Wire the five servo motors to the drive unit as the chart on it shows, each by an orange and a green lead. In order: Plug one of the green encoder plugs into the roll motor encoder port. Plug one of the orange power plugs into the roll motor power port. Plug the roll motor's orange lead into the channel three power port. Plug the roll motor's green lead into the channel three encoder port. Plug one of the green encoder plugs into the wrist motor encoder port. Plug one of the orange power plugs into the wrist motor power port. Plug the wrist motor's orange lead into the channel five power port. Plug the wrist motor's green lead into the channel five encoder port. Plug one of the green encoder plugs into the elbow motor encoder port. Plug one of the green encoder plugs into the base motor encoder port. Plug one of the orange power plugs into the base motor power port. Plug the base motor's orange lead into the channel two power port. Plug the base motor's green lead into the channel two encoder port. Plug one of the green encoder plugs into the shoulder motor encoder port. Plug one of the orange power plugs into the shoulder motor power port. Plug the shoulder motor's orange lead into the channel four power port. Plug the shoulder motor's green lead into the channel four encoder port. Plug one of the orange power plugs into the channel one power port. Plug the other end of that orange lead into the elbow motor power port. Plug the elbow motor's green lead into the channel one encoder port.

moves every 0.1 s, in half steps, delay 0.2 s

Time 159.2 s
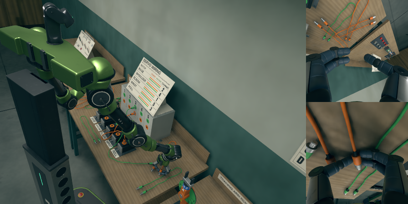C535 R550830506497599485589496455013t500484627i512514630m488516630e501723485 L396744664486585551407471522030t500524629i512477631m488477631e379733561

Rm500484492
hold
Rt500517489
hold
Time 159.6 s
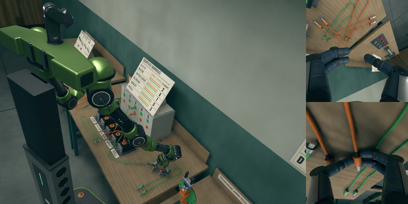C535 R550830506497599485589496455011t500486626i512514629m488515630e500724485 L396744664486585551407471522030t500524629i512477631m488477631e379733561

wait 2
R498482498
R498464500500498500500
R500442502498490498500t500516490i500486493m500486492
R502430506496478494500t500512493i500489494m500488494
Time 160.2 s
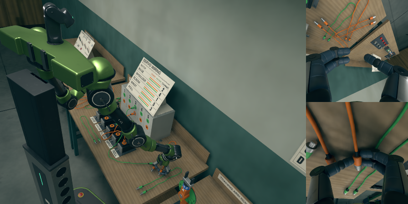C535 R550829506497599485589496456011t500487626i512514630m488515630e500724485 L396744664486585551407471522030t500524629i512477631m488477631e379733561

R505438510493458487500t500514491i500487493m500487493
R509454517491442485500t500516490i500485492m500485492
R512470523489432483500t500517489i500485491m500484491
R514474527487428485500t500514492i500487493m500487493
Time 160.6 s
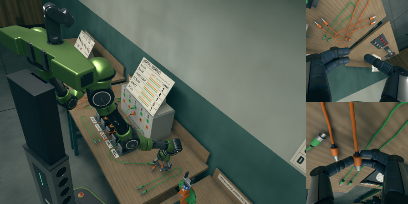C535 R551819507504598483595491471011t500487626i512515630m488515630e491729483 L396744663486585551407471522030t500524629i512477631m488477631e379733561

R512476529485428485500t500511494i500489495m500489495
R510474531485428487500
R506472531483428487500i500489494m500489494
R504470530483428489500
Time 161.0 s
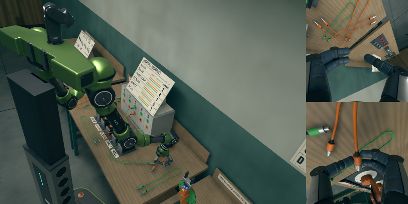C535 R554815512521596481597481514011t500487626i512515630m488515630e487730486 L396744664486585551407471522030t500524629i512477631m488477631e379733561

R502468532481428489500
R500466534479428490500
R497462536477428490500
R495458536475430490500
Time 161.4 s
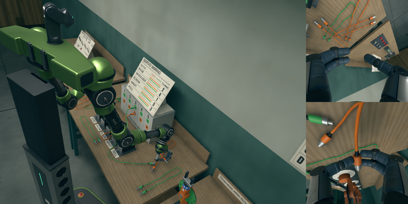C535 R555809517535592484580479555011t500487626i512515630m488515630e481731489 L396744664486585551407471522030t500524629i512477631m488477631e379733561

R493456536473430490500
R491454537471432492500
R489452541468432494500
R489450543466432494500
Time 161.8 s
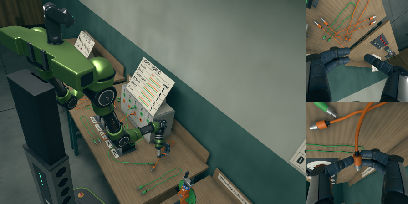C535 R555802524547588488549486586011t500487626i512515630m488515630e475733489 L396744664486585551407471522030t500524629i512477631m488477631e379733561

R487448547464434495500
R485448547462436495500
R480446549460438495500
R476444550458438495500
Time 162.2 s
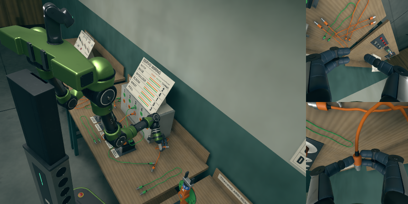C535 R553794532554584491510505599011t500487626i512515630m488515630e470734489 L396744664486585551407471522030t500524629i512477631m488477631e379733561

R470444550454440497500
R466446550452440497500
R460448547450444496500
R455450545450444494500
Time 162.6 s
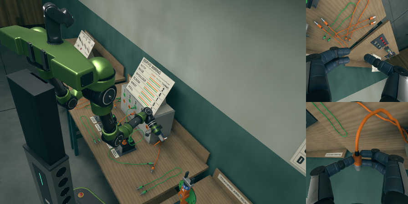C535 R549784541559580490474530592011t500487626i512515630m488515630e466735490 L396744664486585551407471522030t500524629i512477631m488477631e379733561

R447452542448446494500
R439454538448446492500t500512493i500488493m500488494
R433458533446448492500t500514491i500486492m500487493
R428460529445450490500t500516490i500485491m500485492
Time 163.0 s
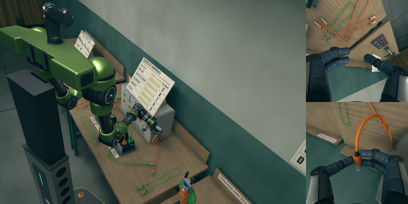C535 R541775549565575487449556565011t500487626i512515630m488515630e462735489 L396744664486585551407471522030t500524629i512477631m488477631e379733561

R424464527445452490500t500517489i500484490m500484491
R418466524445452488500t500516489
R414468522445452486500
R410472520443452484500
